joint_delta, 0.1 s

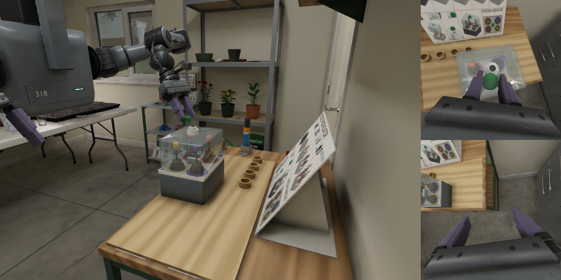R joints 35 94 -11 141 -75 7 -43, 382 -334 286, 44 21 -87, 16 -98 -15, 94. L joints 112 46 -100 130 -68 -16 -29, 485 128 266, 54 -22 -81, -37 -93 1, 35. Torso joints 550. Base. Camera 850 -554 436, -36 88 -32, 93 38 0

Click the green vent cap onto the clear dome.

R500499501500499500500500 L504495493493506501498490 B500500500
